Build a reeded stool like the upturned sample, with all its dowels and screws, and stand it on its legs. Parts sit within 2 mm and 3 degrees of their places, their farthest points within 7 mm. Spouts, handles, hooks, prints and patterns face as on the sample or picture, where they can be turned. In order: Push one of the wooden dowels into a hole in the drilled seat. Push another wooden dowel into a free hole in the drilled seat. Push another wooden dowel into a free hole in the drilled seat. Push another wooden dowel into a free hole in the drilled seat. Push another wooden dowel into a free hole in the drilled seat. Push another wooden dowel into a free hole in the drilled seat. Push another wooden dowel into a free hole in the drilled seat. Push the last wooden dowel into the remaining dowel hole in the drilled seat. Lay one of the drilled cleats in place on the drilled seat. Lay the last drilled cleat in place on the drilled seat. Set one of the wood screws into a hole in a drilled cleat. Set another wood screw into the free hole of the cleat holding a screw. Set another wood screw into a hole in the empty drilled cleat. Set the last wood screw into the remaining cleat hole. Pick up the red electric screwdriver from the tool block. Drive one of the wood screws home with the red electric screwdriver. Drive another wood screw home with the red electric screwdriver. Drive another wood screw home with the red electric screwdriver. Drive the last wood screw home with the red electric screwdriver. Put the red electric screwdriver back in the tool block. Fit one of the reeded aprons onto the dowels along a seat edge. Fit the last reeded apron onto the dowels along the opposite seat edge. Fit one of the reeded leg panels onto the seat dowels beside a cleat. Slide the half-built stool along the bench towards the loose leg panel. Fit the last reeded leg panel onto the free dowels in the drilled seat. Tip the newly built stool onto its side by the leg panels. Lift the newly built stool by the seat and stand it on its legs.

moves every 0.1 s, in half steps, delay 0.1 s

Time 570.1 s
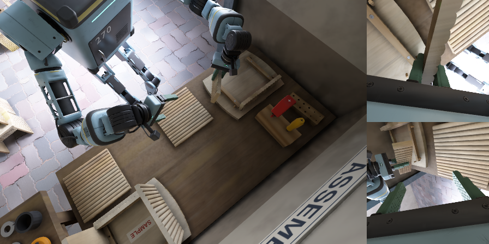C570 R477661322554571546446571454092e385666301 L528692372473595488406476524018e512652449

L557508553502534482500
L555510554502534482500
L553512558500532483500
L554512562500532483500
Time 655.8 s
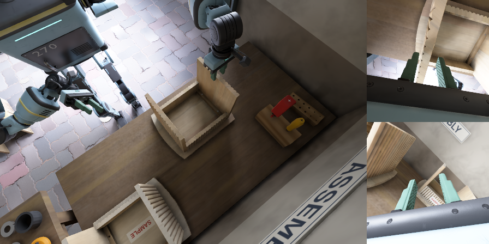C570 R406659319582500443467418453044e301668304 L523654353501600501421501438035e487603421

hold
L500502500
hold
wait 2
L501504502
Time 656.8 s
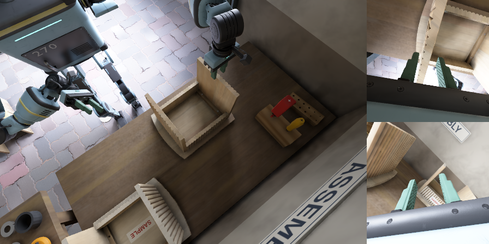C570 R406659319582500443467418453044e301668304 L523654353501600501421501438035e487603421

hold
R500492500e490516517 L500492500499500498500
R500474500499500498500e475538552 L500472500e501510502
R500456500e469540581 L501450502498500497500e499516498
R500446500497500500500e471526591 L502444503e493506493
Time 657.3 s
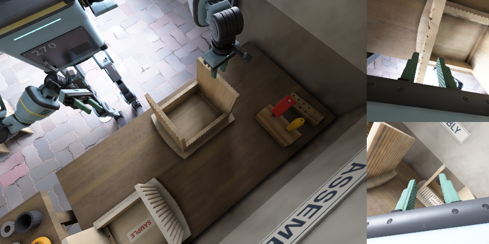C570 R406655319582499443466418453044e298674314 L523649353502600500421502438035e487605421

R500444500497500500500e478512591 L501442502e487494485
R499454498e484502585 L500454500500500500500e482490481
R499468498e484496582 L500470500501500502500e478492479
R500490500503500500500e483494583 L500492500e472496474
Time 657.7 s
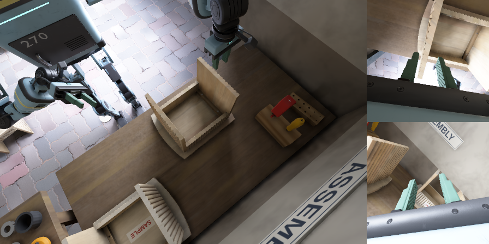C570 R406643319582498443466418455044e294675332 L523637353503600499421502438035e483602418

R500508500504500502500e488508570 L502514499504500502500e480512475
Re496512537 L502516499e492514486
R500510500
hold
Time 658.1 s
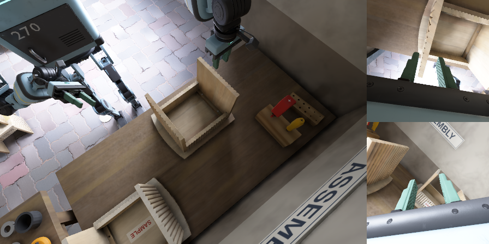C570 R406644319582501443468418453044e292676342 L523640353501600501421502438035e481604414

hold
B500501500
B501504501
B503508502
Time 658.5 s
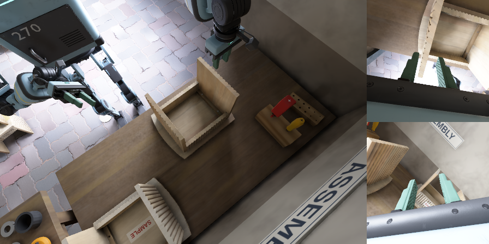C570 R407643319582500443467418453044e293676342 L523639353502600501421502438035e481604415

B505513503
R503500500 B507518504
B509523505
B510527506
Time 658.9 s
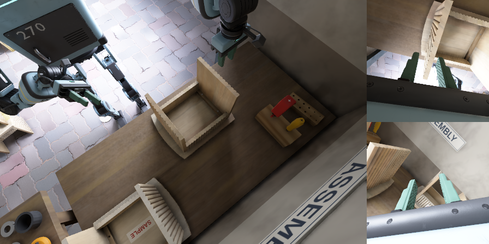C570 R414643321583500444468418453044e302676342 L530638356502600501422502438035e489604418

B511530507
B512532507
B513534508
B514536508
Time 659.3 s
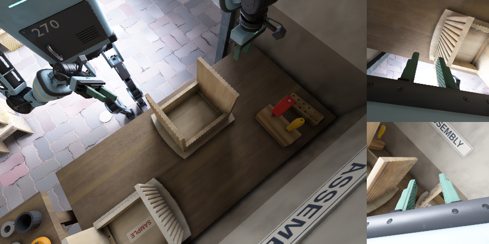C570 R430643325584500445469418452044e318676344 L546638362502600501423502436035e504604424

B514537509
B514537509
B513536508
B513534507
